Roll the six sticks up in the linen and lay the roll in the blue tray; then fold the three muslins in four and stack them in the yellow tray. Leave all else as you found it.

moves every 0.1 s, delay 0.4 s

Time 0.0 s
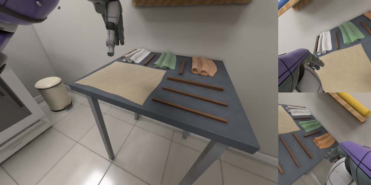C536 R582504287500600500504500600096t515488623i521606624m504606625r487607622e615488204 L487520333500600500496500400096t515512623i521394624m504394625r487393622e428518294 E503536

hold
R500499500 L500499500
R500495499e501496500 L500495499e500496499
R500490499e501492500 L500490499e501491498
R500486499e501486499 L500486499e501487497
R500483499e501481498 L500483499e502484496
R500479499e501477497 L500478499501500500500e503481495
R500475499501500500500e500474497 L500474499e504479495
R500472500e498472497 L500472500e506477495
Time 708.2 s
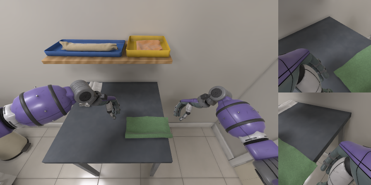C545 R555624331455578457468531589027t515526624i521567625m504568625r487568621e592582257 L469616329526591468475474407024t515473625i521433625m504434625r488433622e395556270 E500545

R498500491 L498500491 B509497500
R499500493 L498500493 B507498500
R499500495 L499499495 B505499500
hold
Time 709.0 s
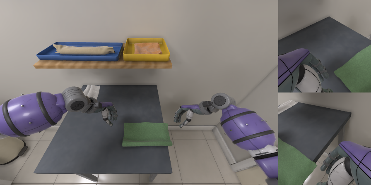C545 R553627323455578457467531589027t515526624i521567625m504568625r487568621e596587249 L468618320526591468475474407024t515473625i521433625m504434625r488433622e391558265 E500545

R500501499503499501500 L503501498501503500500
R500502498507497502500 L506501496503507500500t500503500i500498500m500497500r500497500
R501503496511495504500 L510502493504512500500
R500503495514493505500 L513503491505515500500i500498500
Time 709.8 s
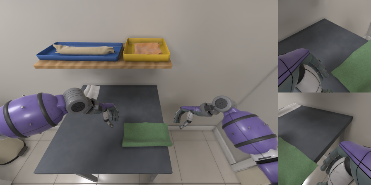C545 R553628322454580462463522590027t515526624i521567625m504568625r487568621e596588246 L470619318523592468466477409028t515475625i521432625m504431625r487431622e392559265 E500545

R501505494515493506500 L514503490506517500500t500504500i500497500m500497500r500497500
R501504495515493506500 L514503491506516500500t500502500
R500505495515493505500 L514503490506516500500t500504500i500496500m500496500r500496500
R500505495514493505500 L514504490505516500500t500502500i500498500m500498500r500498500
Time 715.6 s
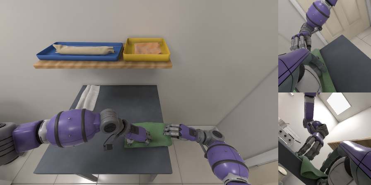C545 R538636311420554526444417500014t515533624i521561625m504563625r487561621e574602238 L500635299501600500400501497063t515492625i521414625m504414626r487414622e408570275 E500545

Rt501512495
R501501500t501508497i499493498r500499500
Rt501509497i500492498m500499500
R501501500t502511496i500491497m500498500r500498500
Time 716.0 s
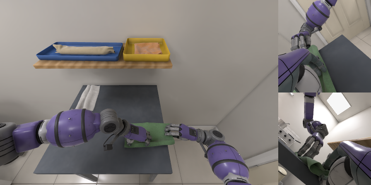C545 R538636311420554526444417500000t516542621i521555624m504559624r487556621e575602239 L500635299501600500400501497064t515492625i521414625m504414625r487414622e408570275 E500545

Ri500490497 Lm500501500
Rt502512495i500489496m500497499r500498500
Rt502513495
Ri499488495m500497499
Rt501514494r500499500 Lt500500499
Ri499487495m500497499
Rr500499500
hold
Rt501514494i498487495 Lt500500501
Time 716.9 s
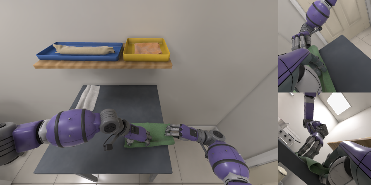C545 R539637311420554526444417500000t516544622i521557625m504554623r487553621e575602239 L500635299501600500400501497063t515492624i521414625m504414625r487414622e408570275 E500545

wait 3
R499499501
R498496501500500499500
R497494500500500498500
R497492500500500498500t501511495i499489496
R496491500500500497500t501508497i499491497m500499500r500499500
R495490501500500496500t501509497i499490497e505499492
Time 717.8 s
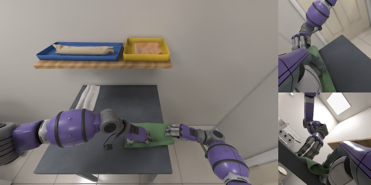C545 R538636311420554526444417500000t516545622i521556625m504554623r487552621e575602239 L500635299501600500400501497063t515492625i521414625m504414625r487414622e408570275 E500545

R493490501500500495500
R492489500500500495500t501511496i499489496m500498499
R492489500500500495500m500497499r500499500 Lt500501499m500501500
R492489500500500495500t501512495i499488496
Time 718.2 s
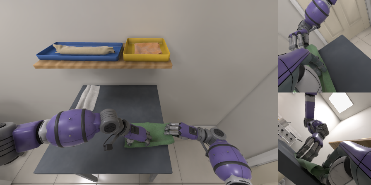C545 R537633311423558526440420500000t515544622i521556625m504554624r487551622e575602236 L500635299501600500400501497063t515492625i521414625m504414625r487414622e408570275 E500545

R492489500500500494500
R492489500501500494500t502513494i499487495m501497499
R494491500501500496500t502514494 Lt500500501
R496494500500500497500
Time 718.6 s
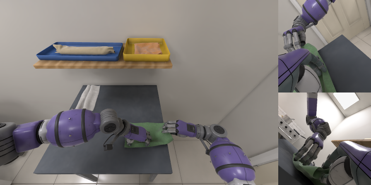C545 R534629312427564526434425500000t515544622i521556626m504554624r487550622e577602233 L500635299501600500400501497063t515492624i521414625m504414625r487414622e408570275 E500545

R498497500t502515494i499487495m500496499
hold
Rt502516493m500496498
Rt502517493i499486494r500499500 Lm500500501
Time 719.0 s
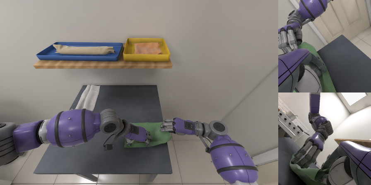C545 R531625312432568526429429500000t515544623i521555626m504553624r487550621e578602231 L500635299501600500400501497064t515493624i521414625m504414625r487414622e408570275 E500545

Ri499485494
Rt502517492
Rm500495498
hold
R499499500 L499499500t500499499
R499498500500500499500 L499495500
R498497500500500498500m501496498 L498490500
R497497500500500497500 L497485500t500501500m500500499
R496496499500500497500 L493483501500499500500
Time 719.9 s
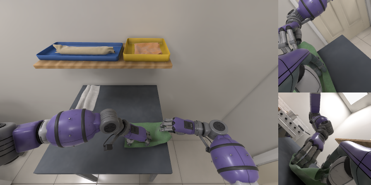C545 R531625312433569526428430500000t515544623i521556626m504553624r487549621e578602231 L500635299501600500400501497063t515493625i521414625m504414626r487414622e408570275 E500545

R496495499500500497500 L488484503500496499500e486487496
R496495500500500496500 L480486504500492497500
R495494501500501494500 L472487506501489496500
R492493500500501493500 L467488506501487496500
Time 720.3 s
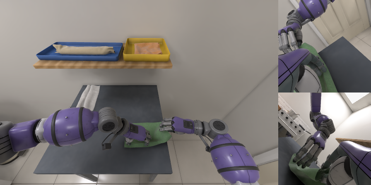C545 R530624312435571526426432500000t516544623i521555626m504553624r487549621e578601230 L499631299501600500400501497062t515492624i521414625m504414626r487414622e407568275 E500545

R490492499500500491500 L467489506501487496500
R489492500500500490500 L467490507501486495500
R489492501500500490500 L467490508501486495500
R488492500500500489500 L467490506501487496500
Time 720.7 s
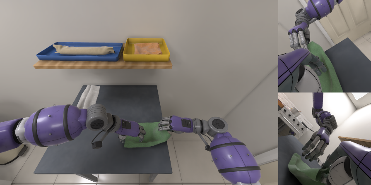C545 R529622312438574526423436500000t516544623i521555626m504553624r487549621e579601230 L493626300503600501401503489063t515493624i521414625m504414625r487414622e398563270 E500545

R488492499500500489500t502517492 L469491506501487496500
R488492500501500489500 L472493505501487496500t500496500i500502500r500502500
R489494500500500490500 L474495505502488497500t500491500i500504500m500502500
R488495500500499491500 L475497504502488498500t500498500i500501500
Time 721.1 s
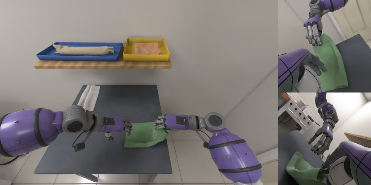C545 R524619312450583526414449501000t516544623i521555626m504553624r487549621e581600231 L477621303510599504406511467063t515493624i521414625m504414625r487414622e387557259 E500545

R487497500500499491500 L476497504502488498500
R487498500500500491500 L477497504502489497500t500500501i500501500r500503500
R487498500500500490500 L476497504502489497500t500494500i500504500m500501500
R487498500500500490500 L476497505502488498500t500499500i500502500m500502500r500502500
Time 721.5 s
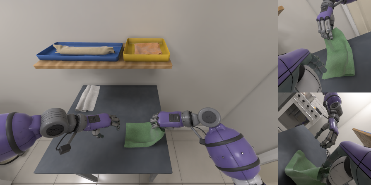C545 R520616312464590526407463501000t516544622i522556626m504553624r487549621e582599235 L465617306514599508414517451059t515489624i521416625m504415625r487415622e381551249 E500545

R487498500500500490500 L476497505502487498500t500496500i500503500
R487498499500500491500 L479497504502489498500t500491499i500506500m500504500r500502500
R487498500500500491500 L482498503502492498500t500501500i500501500m500500501
R487499500500500490500 L489499502501495499500t500503500m500502500
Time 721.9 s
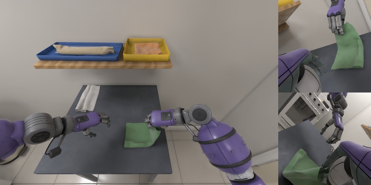C545 R515615312477594526403476500000t516545622i522556626m504553624r487549621e581599241 L455616308516598514425521438055t515487625i521418625m504416625r487418622e378546241 E500545

R486501500500500490500 L495499501i500498500
R485503500500500490500
R485506500500500490500 L500500500
R484507500500500490500
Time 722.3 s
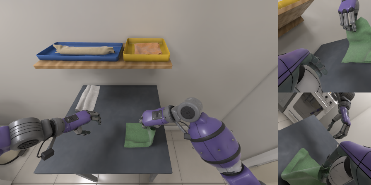C545 R510615312490596526401489500000t516545622i522556626m504553624r487549621e577599247 L447615310517597519436525428045t515481624i521423625m504419625r487420622e376542236 E500545

R484508500500500489500
R484507500500500489500
R484507500500500489500
R485508500500500490500
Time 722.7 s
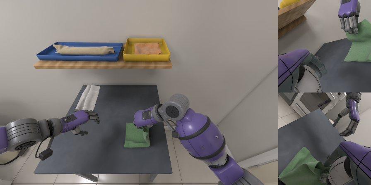C545 R505616312504597526400504500000t516545622i522556626m504553624r487549621e572598253 L445614310517597519437526426050t515485624i521421625m504420625r487420622e376541235 E500545

R486509500500500490500
R487510499500500491500e488495514
R487510499500499492500e491493514
R489510500500499492500e491493513
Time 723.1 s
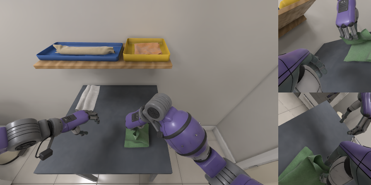C545 R499619312518595525402518501000t516545622i522556626m504553624r487549621e564598260 L445615310516597519437525426050t515485624i521421625m504420625r487420622e376541235 E500545

R489510500500500492500e488493512
R489511500500500492500e488494511
R489511500500500492500e487494511
R491510500501500493500e487494509
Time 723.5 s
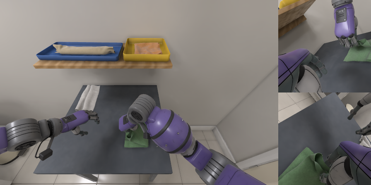C545 R494623312533591525406534500000t515545622i522556626m504553624r487549621e558595265 L445614310516597519437525426050t515485624i521421625m504420625r487420622e376541235 E500545

R493508500501500494500
R496504500500500497500
R498502500
hold
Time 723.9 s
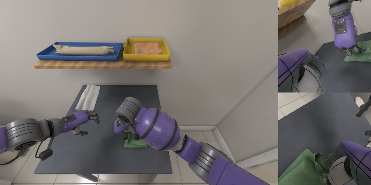C545 R489627312543587525411545500000t515545622i522556626m504553624r487549621e553593270 L445615310516597519437525426050t515485624i521421625m504420625r487420622e376541235 E500545

hold
hold
hold
hold
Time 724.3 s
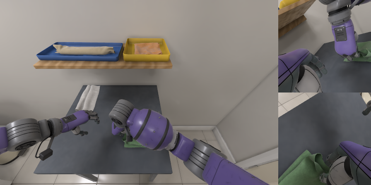C545 R488630312548584526413550500000t515545622i522556626m504553624r487549621e549592271 L445615310516597519437525426050t515485624i521421625m504420625r487420622e376541235 E500545

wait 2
R500501500500500498500
R499502499499500496500
R498503499499501495500
R498504499499501494500
R498504499499501493500
R498504499498501493500
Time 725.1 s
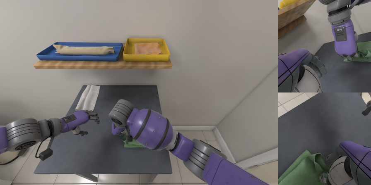C545 R488630312549583526414551500000t515545622i522556626m504553624r487549621e549592271 L445615310516597519437525426050t515485624i521421625m504420625r487420622e376541235 E500545

R497505499498501493500
R497505499499501493500
R498503500499501494500
R499502500499501496500e495495506
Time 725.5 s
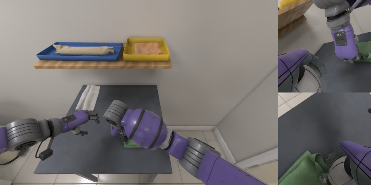C545 R487631311556579524418558500000t515545622i522556626m504553624r487549621e545591273 L445615310516597519437525426050t515485624i521421625m504420625r487420622e376541235 E500545

R500501499500500498500
hold
R500500500
hold
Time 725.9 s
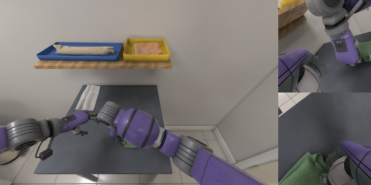C545 R487633311563574521424565500000t515545622i522556626m504553624r487549621e540589274 L445615310516597519437525426050t515485624i521421625m504420625r487420622e376541235 E500545

hold
hold
R502498500
R504496500t502512495i499488495m500497498r500502500
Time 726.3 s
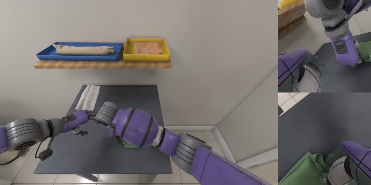C545 R487633311565573521426567500000t515545622i522556626m504553624r487549621e539588275 L445614310517597519437525426050t515485624i521421625m504420625r487420622e376541235 E500545

R504497500t500500499i499497498m500503500r500507500
Rt500489502i499504499m500507501r500507500
Rt499487502i499505499m500507501r500508500
Rt500487502i500506500m500505501r500507500
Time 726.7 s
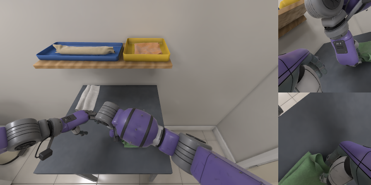C545 R487632311565573521426567500000t515545622i522556626m504553624r487549621e540588275 L445614310517597519437525426050t515485624i521421625m504420625r487420622e376541235 E500545

Rt500495501i500503500
R499500500
R495500500t500501500
R491500500e493494505
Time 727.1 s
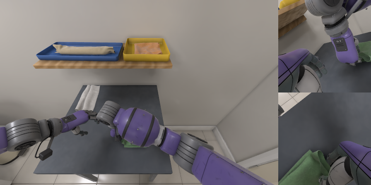C545 R488632311565573521426567500007t515537624i521559625m504560625r487557621e541588275 L445614310516597519437525426050t515485624i521421625m504420625r487420622e376541235 E500545

R488500500e492491507
R488500500e491492507
R488501500e491493506
R488501500e491493505
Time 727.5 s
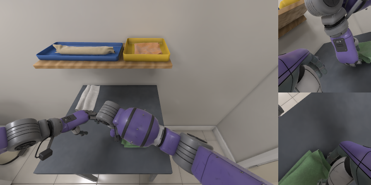C545 R487632311565573521426567500015t515532624i521562625m504561626r487562621e540588275 L445614310516597519437525426050t515485624i521421625m504420625r487420622e376541235 E500545

R488500500e490493505
R488501499e490493504
R488500500e490493504
R489500500e490492504
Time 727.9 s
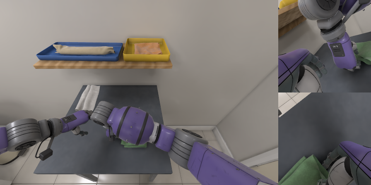C545 R482632311566573521426567500014t515532624i521562625m504561626r487562621e536585278 L445615310517597519437525426050t515485624i521421625m504420625r487420622e376541235 E500545

R488501500e490493504
R489499501500500501500e492493505
R493493502500500505500e505493508
R497484503501499511500e519492512
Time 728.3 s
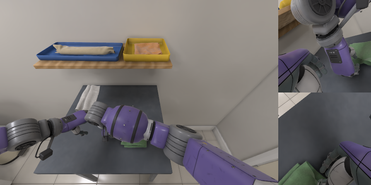C545 R477632311566573521426567500014t515532624i521562625m504561626r487562621e532582280 L445614310516597519437525426050t515485624i521421625m504420625r487420622e376541235 E500545

R499481504502499514500e527492513
R499480505502499514500e527492512
R499480504502498514500e524495508
R498480504502499513500 L501501499500500500500
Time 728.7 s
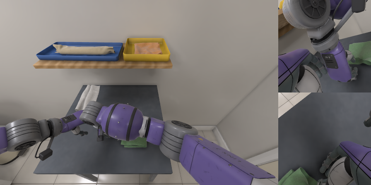C545 R473631311564574521424565500014t515532624i521562625m504562626r487562621e530578282 L445614310517597519437526426050t515485624i521421625m504420625r487420622e376541235 E500545

R499487502501499509500
R500496501500500503500
hold
hold
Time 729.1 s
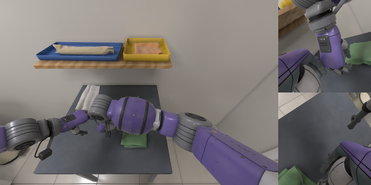C545 R472624313548584525413549500014t515532624i521562625m504562626r487562621e541576287 L445614310517597520438526426050t515485624i520421625m504420625r487420622e375541235 E500545

R508499500500500503500
R518499500500500508500
R530499500500500513500
R538499500500500517500
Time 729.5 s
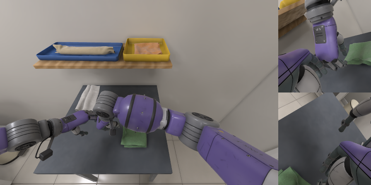C545 R471621313541588526409542500014t515532624i521562625m504562626r487562621e544576287 L445615310517597520438526426050t515485624i521421625m504420625r487420622e375541235 E500545

R541499499499500518500
R541499499499500518500 L501500500
R541499499500500518500 L509502500499499501500
R542499499500500519500 L519504500497498502500
